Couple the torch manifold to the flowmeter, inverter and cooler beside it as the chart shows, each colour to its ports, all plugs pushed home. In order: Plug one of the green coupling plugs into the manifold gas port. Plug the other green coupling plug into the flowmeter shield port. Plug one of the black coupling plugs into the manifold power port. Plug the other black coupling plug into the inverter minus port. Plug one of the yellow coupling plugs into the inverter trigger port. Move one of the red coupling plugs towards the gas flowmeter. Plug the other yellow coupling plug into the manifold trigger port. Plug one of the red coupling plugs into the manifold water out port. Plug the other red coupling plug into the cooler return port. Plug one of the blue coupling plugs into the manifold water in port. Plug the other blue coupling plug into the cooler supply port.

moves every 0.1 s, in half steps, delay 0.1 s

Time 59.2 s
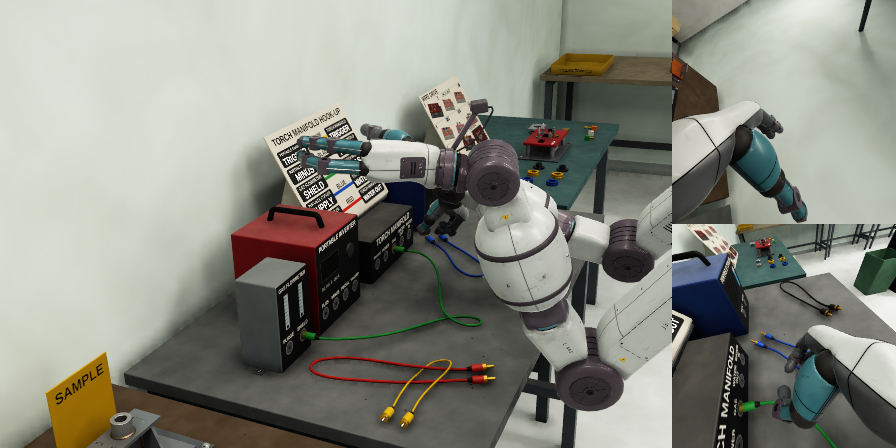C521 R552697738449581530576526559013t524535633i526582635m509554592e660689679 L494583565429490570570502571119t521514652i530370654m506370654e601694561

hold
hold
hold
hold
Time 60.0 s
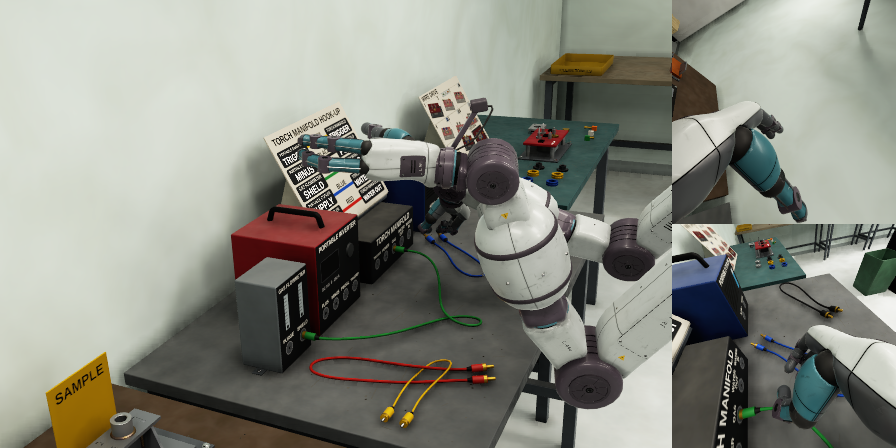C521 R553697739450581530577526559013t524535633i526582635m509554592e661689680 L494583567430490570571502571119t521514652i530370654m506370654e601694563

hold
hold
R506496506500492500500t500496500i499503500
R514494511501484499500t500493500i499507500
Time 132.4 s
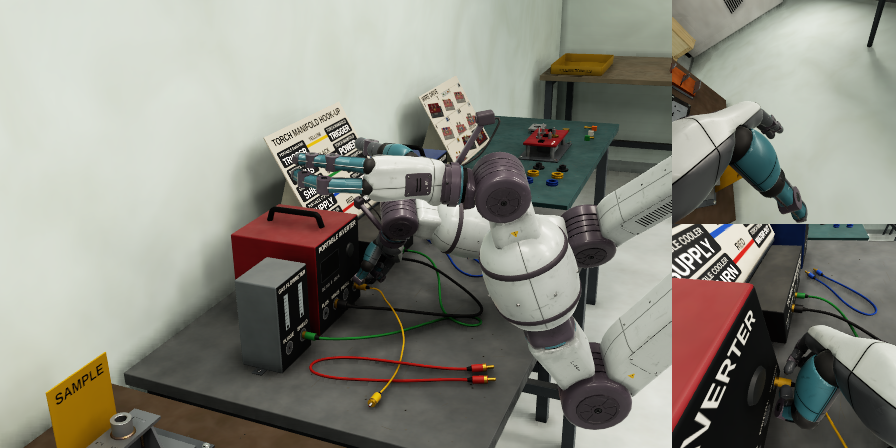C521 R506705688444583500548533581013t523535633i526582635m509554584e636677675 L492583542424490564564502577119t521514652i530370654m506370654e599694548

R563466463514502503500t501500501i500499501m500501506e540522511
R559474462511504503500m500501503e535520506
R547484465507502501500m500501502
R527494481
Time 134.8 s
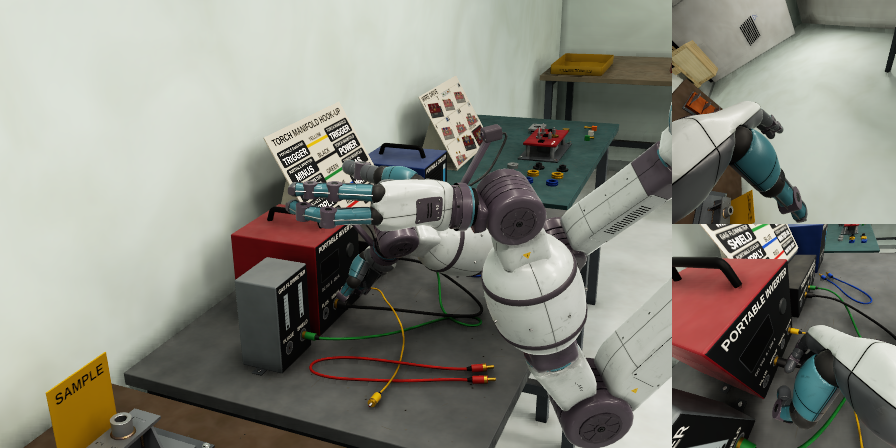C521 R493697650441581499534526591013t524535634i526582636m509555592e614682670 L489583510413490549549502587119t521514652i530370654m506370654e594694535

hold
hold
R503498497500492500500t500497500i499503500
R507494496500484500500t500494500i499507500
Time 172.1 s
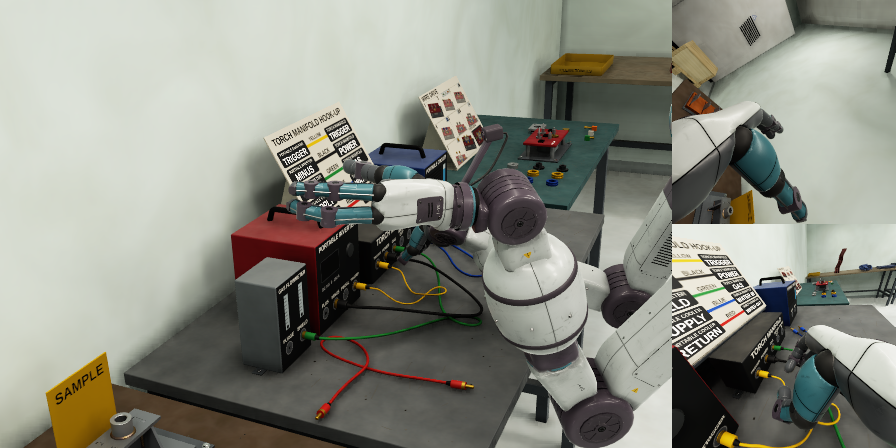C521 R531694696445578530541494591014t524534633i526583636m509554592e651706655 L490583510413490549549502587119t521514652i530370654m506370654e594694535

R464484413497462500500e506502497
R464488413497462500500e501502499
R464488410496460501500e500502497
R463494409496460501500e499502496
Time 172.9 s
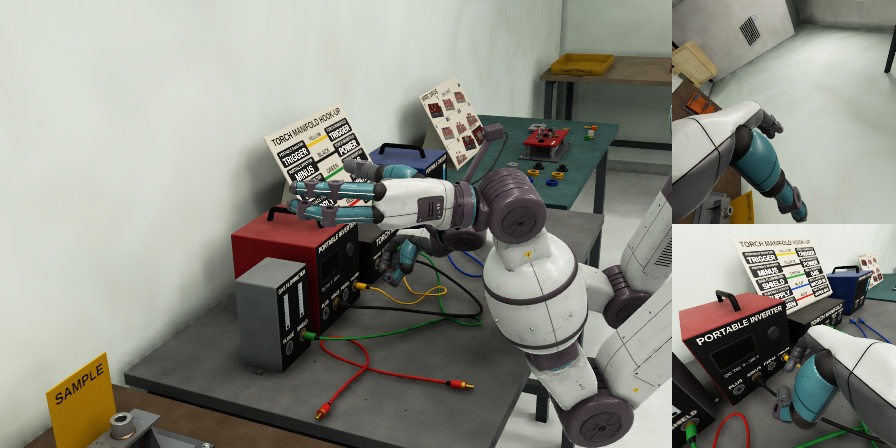C521 R514690655439579493485497599014t524534633i526583636m509554592e650706654 L490583510413490549549502587119t521514652i530370654m506370654e594694535

R461506407497460500500e486496500
R460506409496462501500e482492502
R461512410496462501500e480492503
R461514410497460500500
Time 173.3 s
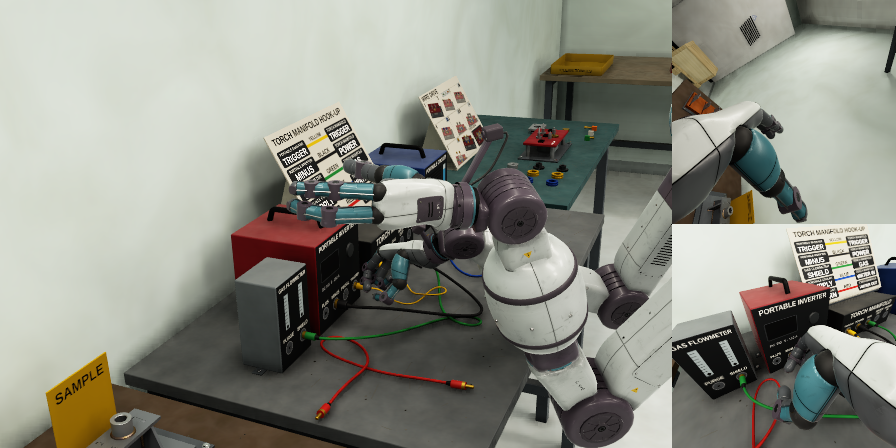C521 R506691634444579475458498591014t524534633i526583636m509554592e646705654 L490583510413490549549502587119t521514652i530370654m506370654e594694535

R462516413496460499500
R462518413496462499500
R463524414497462500500e469486506
R463526417497462500500
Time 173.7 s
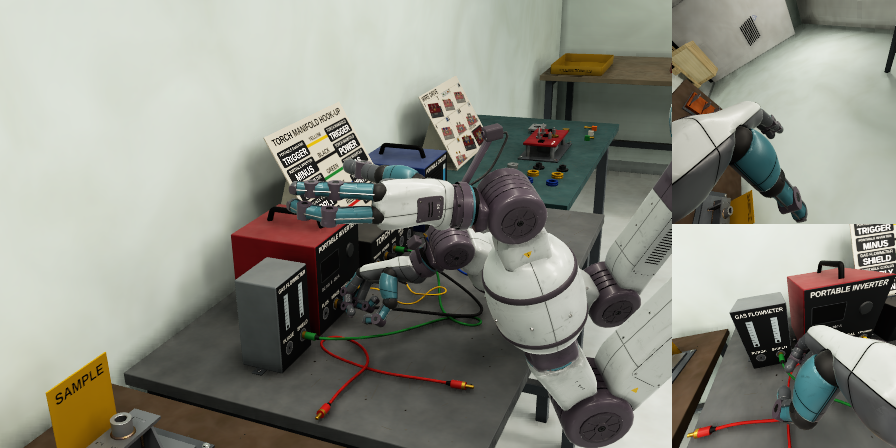C521 R498696612456579458431501573014t524534633i526583636m509554592e638703653 L490583510413490549549502587119t521514652i530370654m506370654e594694535

R465530421497462500500
R463532423497462500500
R466534429497466497500
R469532437499472499500e462480502
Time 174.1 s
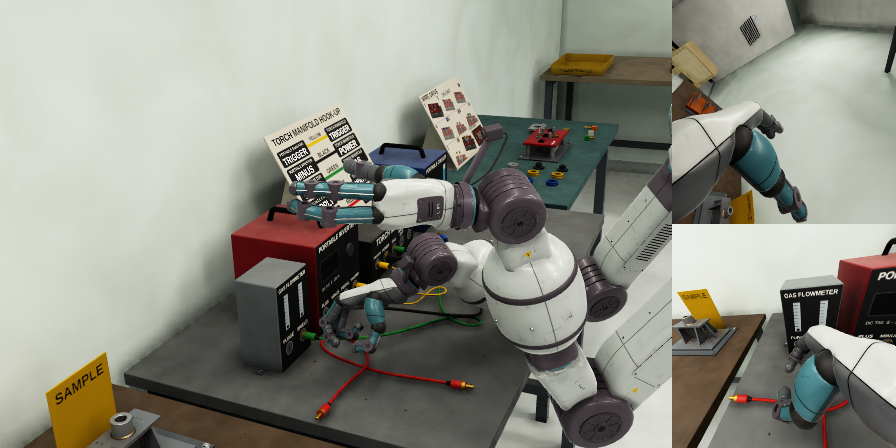C521 R491702597468579448416502554014t524534633i526583636m509554592e633700653 L490583511413490549549502587119t521514652i530370654m506370654e594694535

R475528448497482500500e469480509
R484524462e476482513
R491514480e487490510
hold
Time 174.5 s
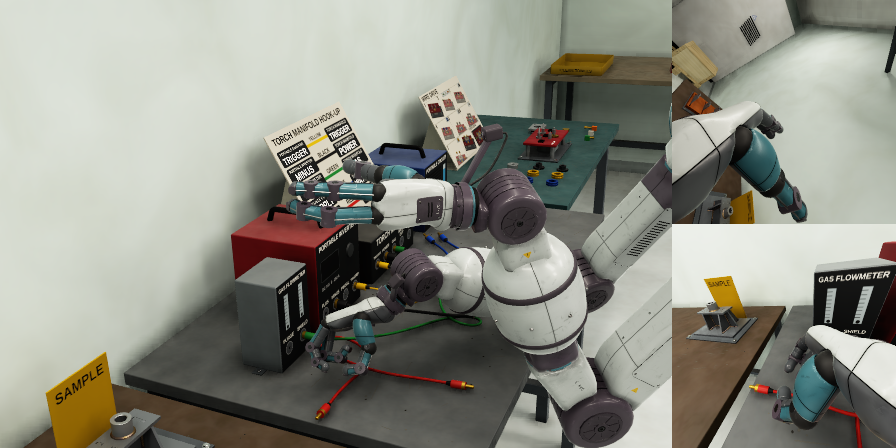C521 R487708586475579444410503544014t524534633i526583636m509554592e625696655 L490583510413490549549502587119t521514652i530370654m506370654e594694535

hold
hold
R491506486
R482514472
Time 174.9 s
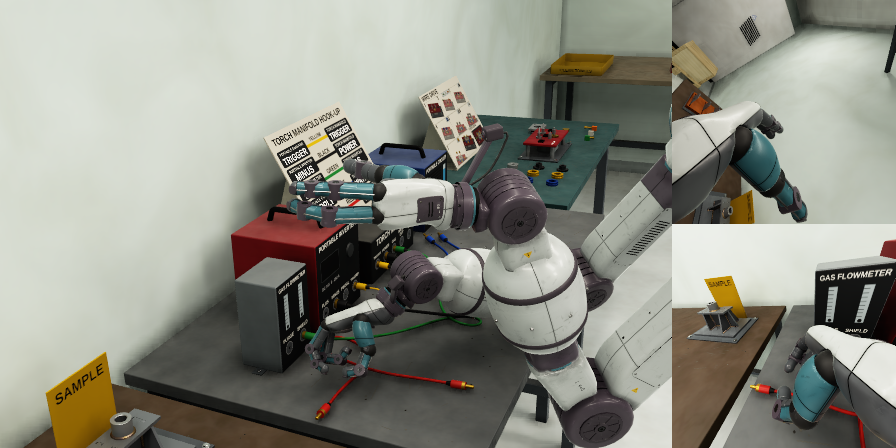C521 R487708586474579444411503545014t524534633i526583636m509554592e625695655 L490583510413490549549502587119t521514652i530370654m506370654e594694535

R481522462500498500500e477490489
R479528461499496501500e473480505
R481532468e477486498
R484536473499498501500
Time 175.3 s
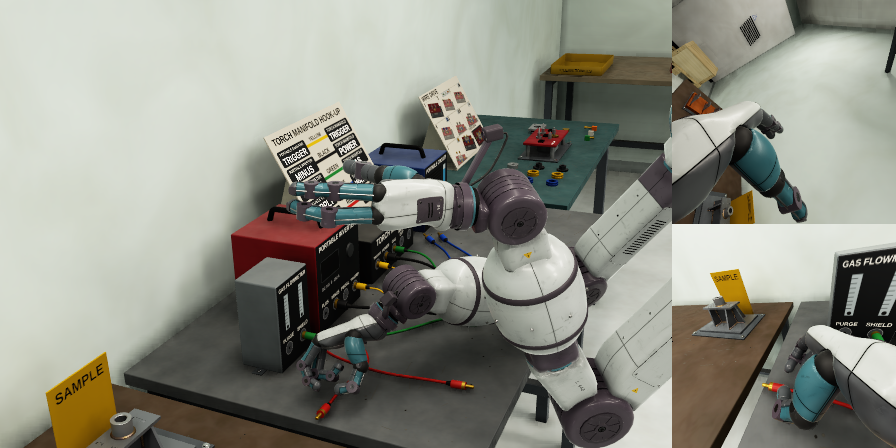C521 R482714577475578443410503543014t524534633i526583636m509554592e619693652 L490583510413490549549502587119t521514652i530370654m506370654e594693535

R491538480500498500500
R493530487499498501500
R496522493499498501500
R500520497
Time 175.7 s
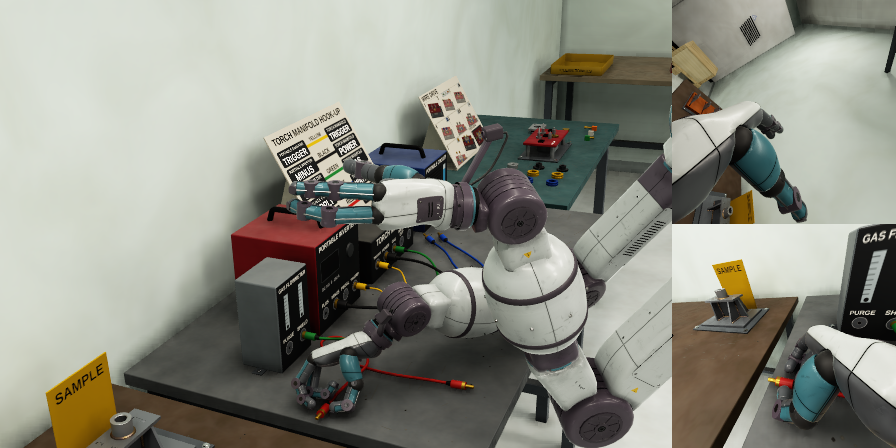C521 R480721574476578442409503541014t524534633i526583635m509554592e619693649 L490583510413490549549502587119t521514652i530370654m506370654e594694535

R500512500
Rm500501501
Ri499500500
hold
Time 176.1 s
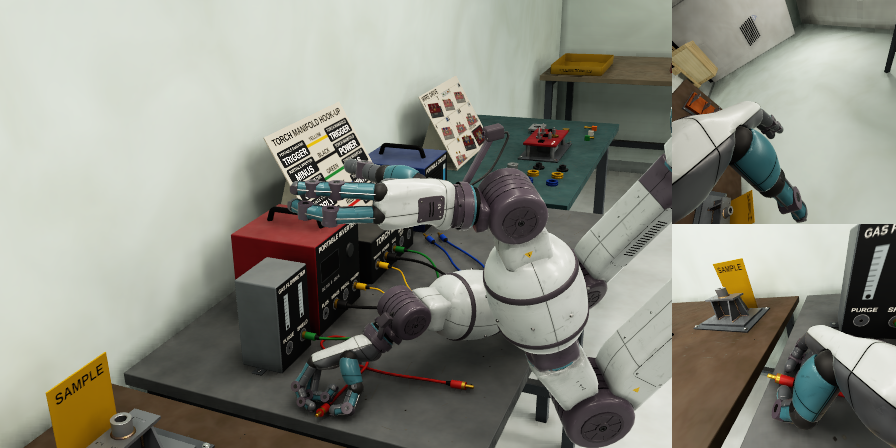C521 R480721574476578442409502541014t524534633i526583635m509554593e619693649 L490583510413490549549502587119t521514652i530370654m506370654e594694535

hold
Rt500499501
Ri499501501m499500500
R503510500t500501501i500499501
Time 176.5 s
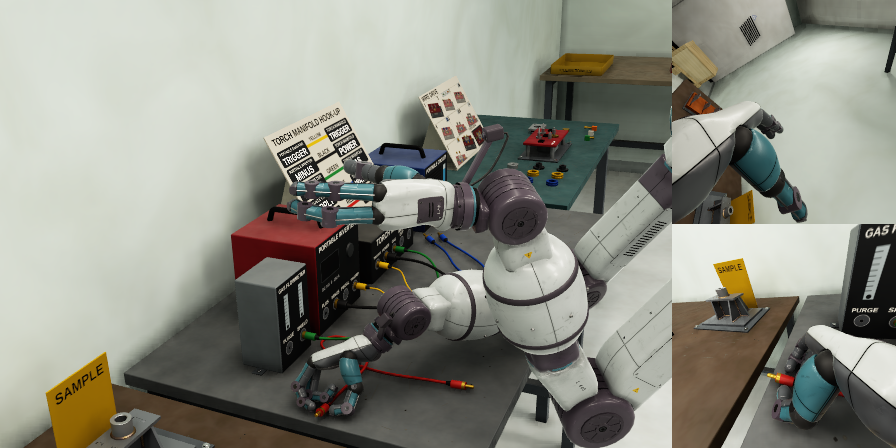C521 R480721573476578442409502541014t524534633i526582635m509555593e619693649 L490583510413490549549502587119t521514652i530370654m506370654e594694535

R504506499t499505500i500496501
R507504498
Rt500504500i501495500m501500500
R503504500i501495500
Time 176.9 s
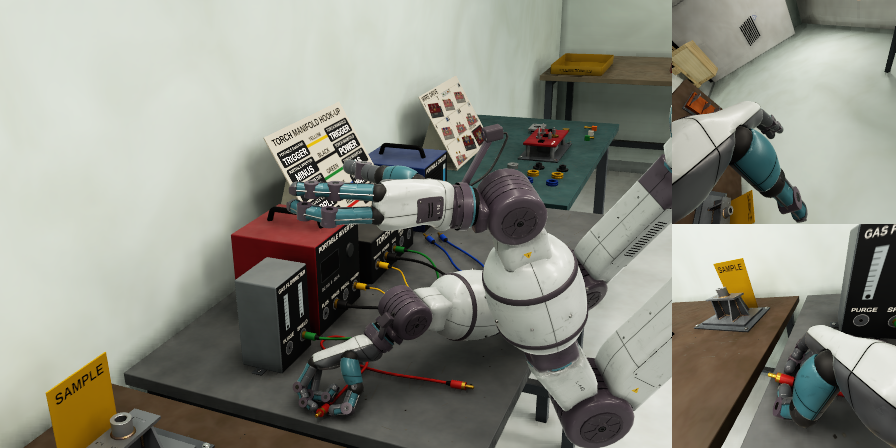C521 R481721573476578442409502541008t524538633i526579635m508555593e619694649 L490583510413490549549502587119t521514652i530370654m506370654e594694535

Ri500495500
Rt500501500i500495500
Rt499502500i500495500
Rt499500500i501495500
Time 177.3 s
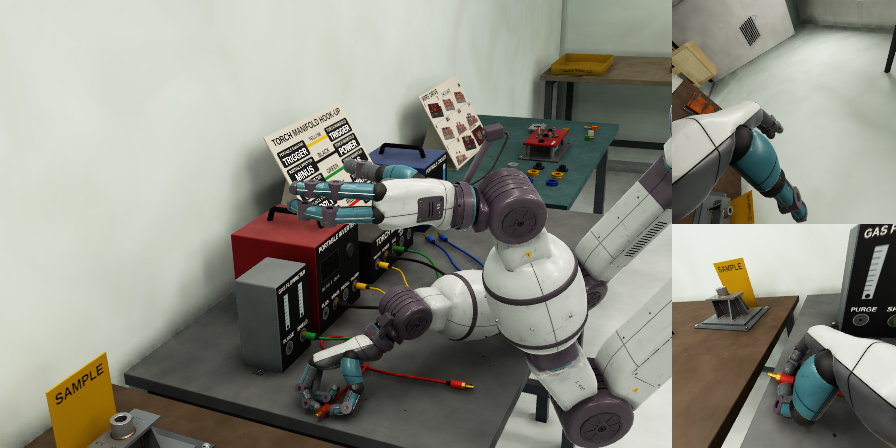C521 R481721573476578442409503541004t525539633i527574635m509555593e619694649 L490583510413490549549502587119t521514652i530370654m506370654e594694535

Rt500502499i501498499
Rt500507497i501493496m500500497
Rt501512495i502489494m500499496
Rt501513495
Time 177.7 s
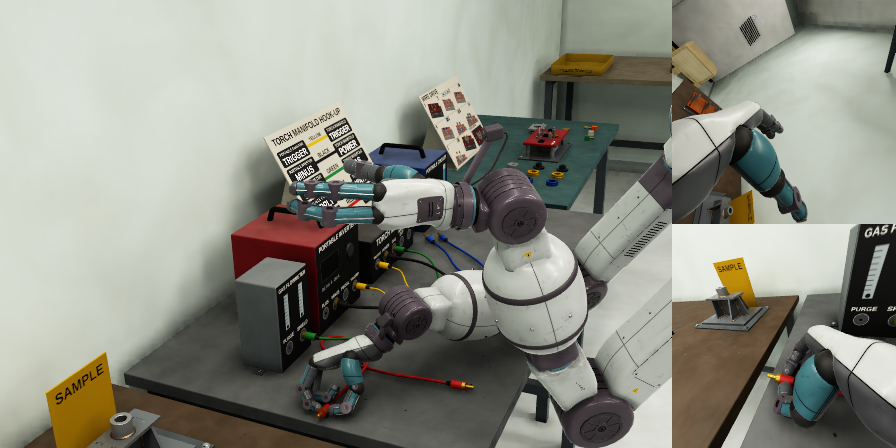C521 R481721573476578442409503541002t524540633i527572635m509555591e619694649 L490583510413490549549502587119t521514652i530370654m506370654e594694535

Rm500500496
R499498501i502490495m500500496
R499492501m500500496
R500484500t501509496i501492496m500500496
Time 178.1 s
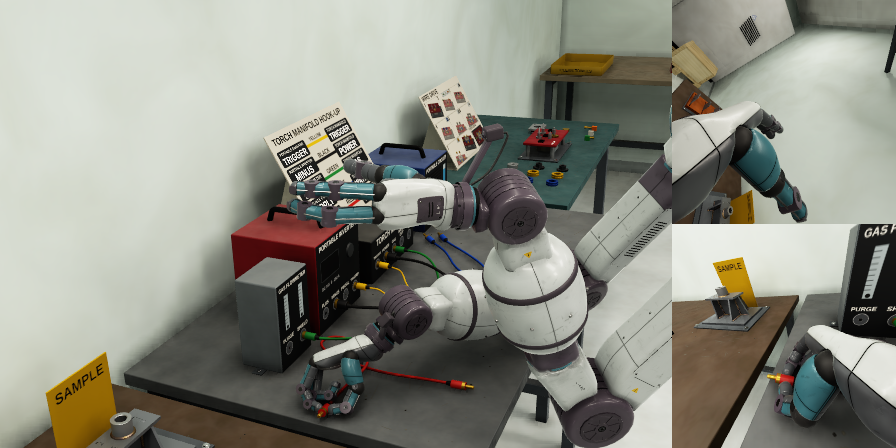C521 R481721573476578442409503541001t524541633i528571635m509554586e619694649 L490583510413490549549502587119t521514652i530370654m506370654e594694535

R501474499t501505498i500495498m500500496
R500460500m500500496
R500448500m500500496e485486513
R500442500m500501497
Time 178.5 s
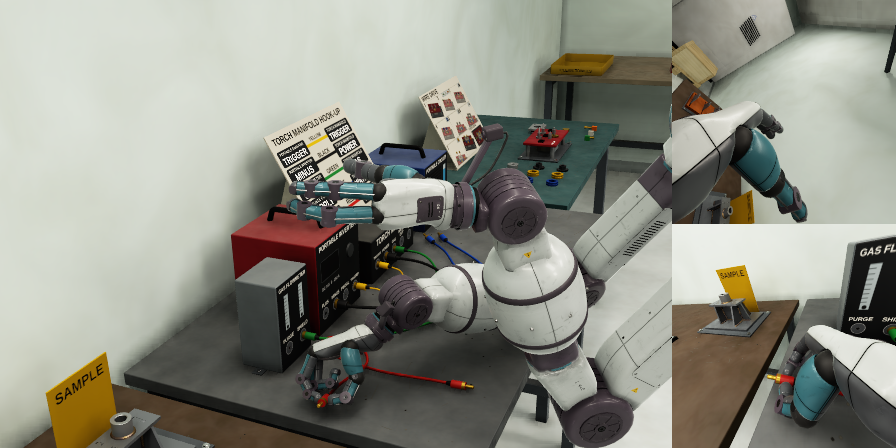C521 R481714573476578442409503541002t523541633i527571635m509554581e618693650 L490583510413490549549502587119t521514652i530370654m506370654e594694535

R499450501
R500474500m500501499
hold
hold
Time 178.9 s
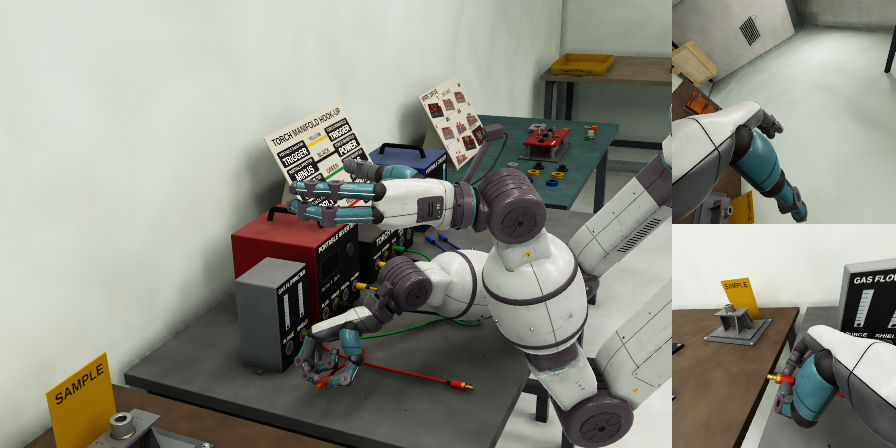C521 R481705573476578442409503541002t523541633i527571635m509555579e616691651 L490583510413490549549502587119t521514652i530370654m506370654e594694535

hold
hold
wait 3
R517496491500496500500t501507498i501494497
R535492481501492499500t501508497i501493496
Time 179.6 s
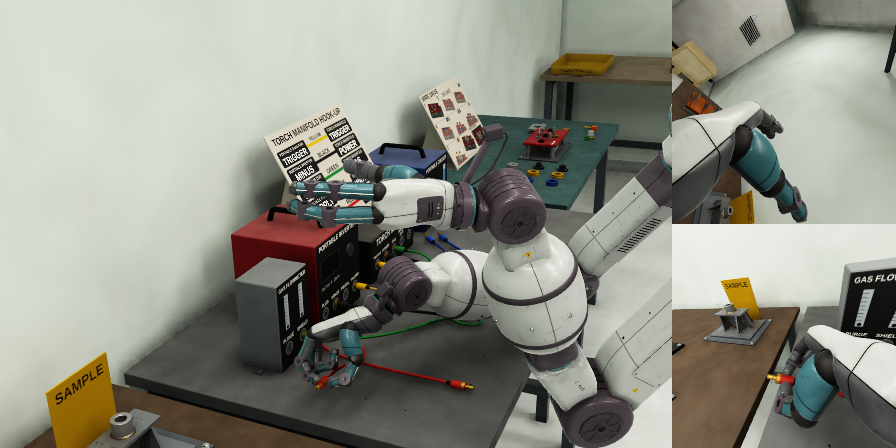C521 R481705573476578442409503541002t523541633i527571635m509555579e616691651 L490583510413490549549502587119t521514652i530370654m506370654e594694535

R556490471501486499500
R570488465500484497500t502509497i502492496
R577488463501482496500e522506524
R578486462501480496500t502511496i502490495e519502527
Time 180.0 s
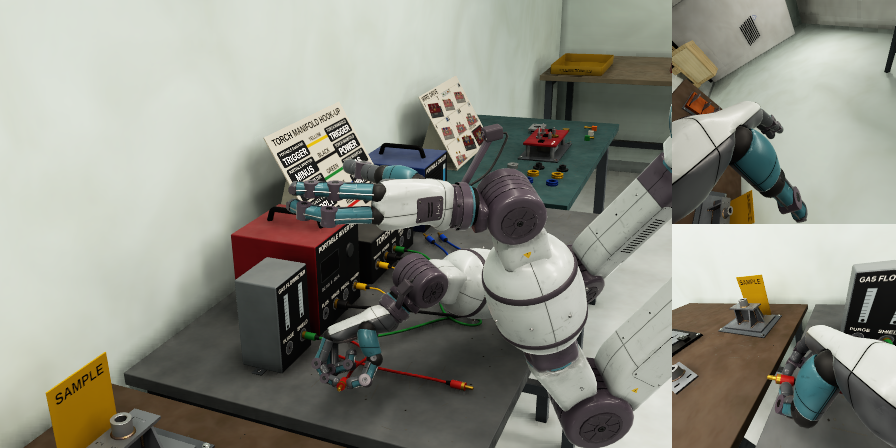C521 R492703568482578441406503533002t523541633i527571635m509555579e620693654 L490583510413490549549502587119t521514652i530370654m506370654e594694535

R579488465501480496500t502512495i501489494e520504525
R580492466501480496500t503513494i502487493e522506524
R581490467501478496500t503515493i503486492e520504522
R583490472501478496500t504517492i503484491e520500525
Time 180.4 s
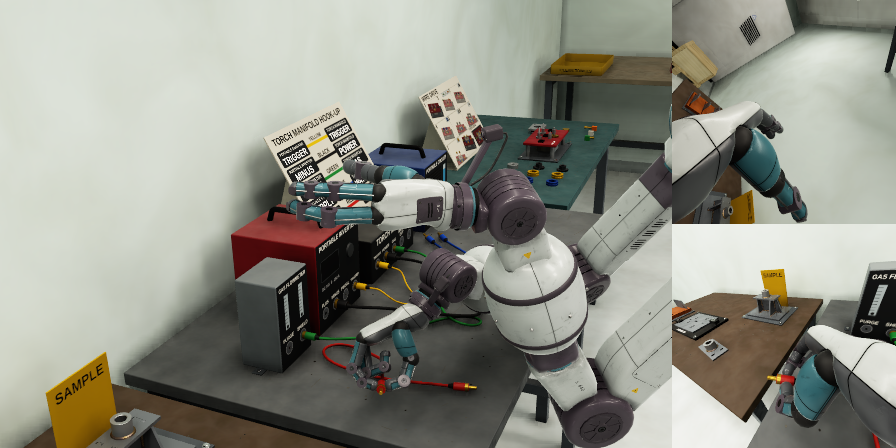C521 R512700559493580440402505518001t522542633i527571635m509555579e626694660 L490583510413490549549502587119t521514652i530370654m506370654e594694535

R584492473501478496500e519500527
R583494474501476496500t504516492
R579496479501478496500i497486492
R572496483501480496500
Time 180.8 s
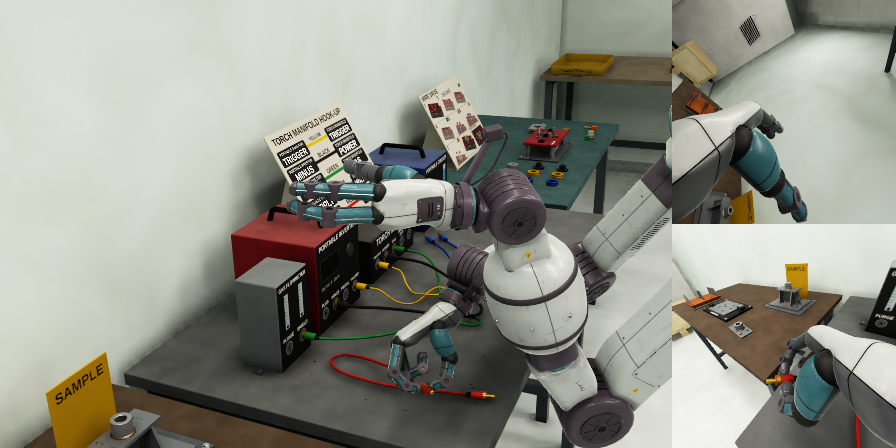C521 R528699554503580441400506504000t521543633i534569635m509555579e629695664 L490583510413490549549502587119t521514652i530370654m506370654e594694535

R558500489501482496500
R542500494500486497500
R523500497t507516492
Rt507512494i496489493
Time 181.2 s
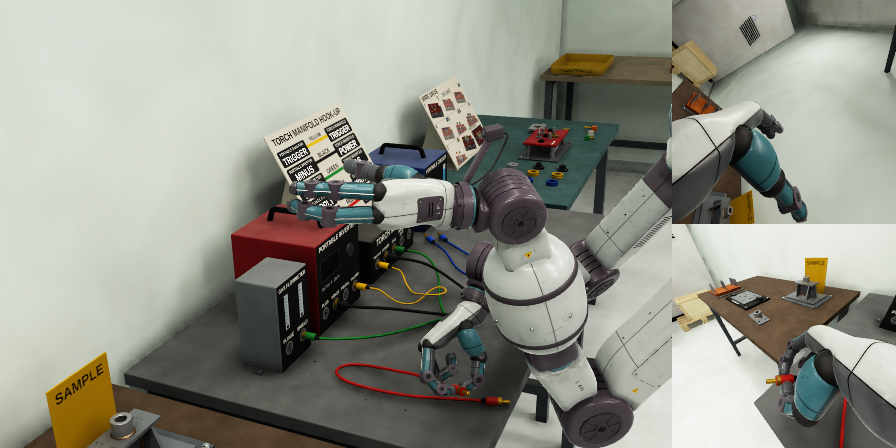C521 R542698551512581442401508491000t521543633i534569635m509555579e633695667 L490583510413490549549502587119t521514652i530370654m506370654e594694535

Rt506508497i495493496m500501499
Rt506507497i496494496
Ri499494497
hold
